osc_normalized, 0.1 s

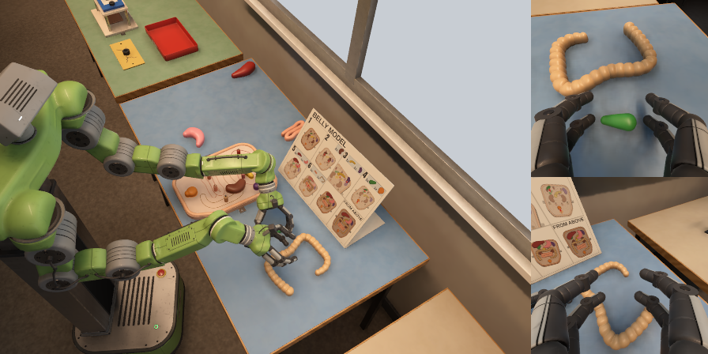R 704 -144 140, 81 -4 -59, -5 -100 0, 58, tips 18 -37 147, 18 37 147, -18 30 147, -18 -30 147. L 676 -12 28, 15 -66 -73, -98 -22 -1, 73, tips 18 44 147, 18 -45 147, -18 -44 146, -18 44 147. Base. Camera 593 -752 1316, 4 61 -79, 100 -7 0

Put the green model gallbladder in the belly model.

[0.000, 0.000, 0.000, 0.000, 0.000, 0.000, 0.09, 0.000, 0.000, 0.000, 0.000, 0.000, 0.000, 0.000, 0.000, 0.000, 0.000, 0.000, 0.000, 0.000, 0.000, 0.000, 0.000, 0.000, 0.000, -0.05, 0.000, 0.000, 0.000, 0.000, 0.000, 0.000, 0.000, 0.000, 0.000, 0.000, 0.000, 0.000, 0.000, 0.000, 0.000]
